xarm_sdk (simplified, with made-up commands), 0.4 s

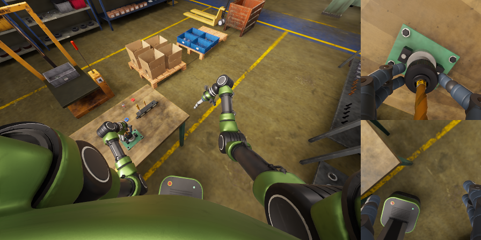R 662 -94 211, 12 5 -99, 38 -92 0, 126, tips 0 -75 146, 12 74 147, -12 74 147. L 400 441 90, -1 -1 -100, 98 -19 -1, 49, tips 0 34 145, 12 -32 146, -12 -32 146. Camera 100 10 919, 50 7 -86, 14 -99 0
right.set_servo_cartesian([662.4, -93.8, 211.2, 180.0, -7.6, 22.4])
right.set_gripper_position(850)
right.move_thumb(0.0, -74.8, 145.6)
right.move_index(11.5, 73.6, 146.7)
right.move_middle(-11.5, 73.6, 146.7)
left.set_servo_cartesian([400.1, 441.1, 89.9, -179.4, 0.4, 79.1])
left.set_gripper_position(329)
left.move_thumb(0.0, 34.0, 144.7)
left.move_index(11.5, -31.9, 146.4)
left.move_middle(-11.5, -31.8, 145.9)

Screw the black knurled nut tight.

right.set_servo_cartesian([662.7, -93.7, 211.2, 179.9, -7.5, 22.3])
left.set_servo_cartesian([401.4, 440.7, 90.8, -180.0, 0.0, 109.8])
left.set_gripper_position(314)
left.move_thumb(0.0, 34.3, 145.7)
left.move_index(11.5, -27.5, 146.9)
left.move_middle(-11.5, -28.7, 147.0)
